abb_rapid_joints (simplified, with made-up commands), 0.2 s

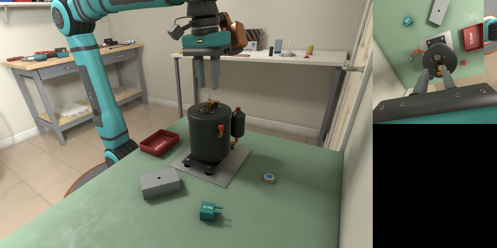R joints 23 -13 104 0 86 -88, 495 -180 245, 5 -2 -100, -91 41 -5, 31. Camera 572 -703 407, -24 86 -46, 97 23 -7
MoveAbsJ [22.5,-13.3,103.8,-0.2,86.3,-88.0], v10, fine, tool0;
g_MoveTo 30.6;

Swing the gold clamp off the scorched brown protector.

MoveAbsJ [20.9,-12.9,104.8,0.3,88.1,-89.4], v100, fine, tool0;
